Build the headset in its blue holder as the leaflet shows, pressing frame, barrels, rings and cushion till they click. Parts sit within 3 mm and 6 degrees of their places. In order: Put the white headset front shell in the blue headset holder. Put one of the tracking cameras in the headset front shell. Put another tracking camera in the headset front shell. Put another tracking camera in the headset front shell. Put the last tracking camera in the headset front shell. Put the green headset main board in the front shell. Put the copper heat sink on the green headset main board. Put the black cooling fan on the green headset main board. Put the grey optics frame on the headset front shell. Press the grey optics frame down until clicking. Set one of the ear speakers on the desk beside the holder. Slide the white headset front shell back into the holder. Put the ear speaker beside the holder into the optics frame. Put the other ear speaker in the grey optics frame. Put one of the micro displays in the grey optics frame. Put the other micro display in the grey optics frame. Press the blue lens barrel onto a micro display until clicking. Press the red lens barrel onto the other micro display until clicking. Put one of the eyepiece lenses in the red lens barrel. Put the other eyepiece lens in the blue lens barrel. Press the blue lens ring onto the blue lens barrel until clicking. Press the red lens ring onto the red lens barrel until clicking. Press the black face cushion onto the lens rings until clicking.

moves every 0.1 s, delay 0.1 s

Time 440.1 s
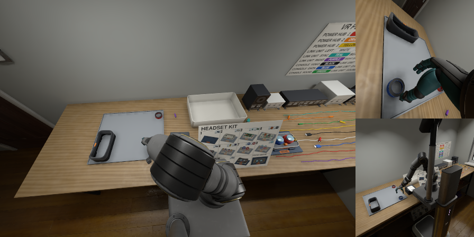C554 R459668318501600500423500564067t513500605i518579606m504579605e501552265 E495555

R503532501500500501500
R502518501
hold
hold
hold
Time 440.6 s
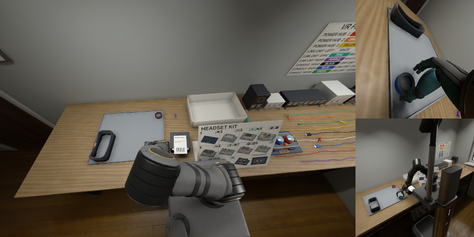C554 R459678318500600500423500564067t513500605i518579606m504579605e486564264 E495555

hold
hold
R502504500
R502509499
R502513499
R501514500
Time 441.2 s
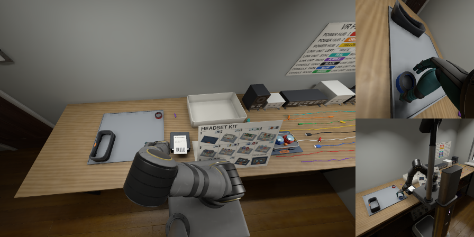C554 R459680318500600500423500564067t513500605i518579606m504579605e485565264 E495555

R501511500
hold
hold
hold
hold
